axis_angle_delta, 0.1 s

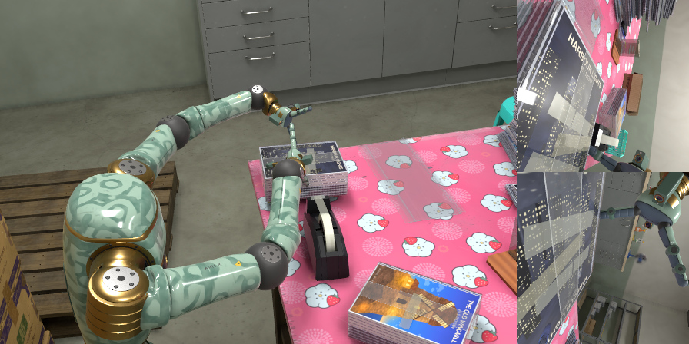R 459 321 143, 33 91 -26, -15 33 93, 83, tips 0 -75 77, 0 73 80. L 496 408 145, 62 -70 -34, 19 -29 94, 83, tips 0 73 79, 0 -75 77. Camera 240 -869 873, 8 84 -54, 99 -14 -7

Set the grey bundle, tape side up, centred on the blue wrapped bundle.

right position: -0.5 0.9 0.5; rotation: 0.95 -0.08 0.31 3.3; thumb: 0.0 0.8 0.8; index: 0.0 0.1 0.0
left position: 0.3 -1.0 0.2; rotation: -0.99 0.09 0.12 3.2; thumb: 0.0 0.0 0.0; index: 0.0 1.2 1.1
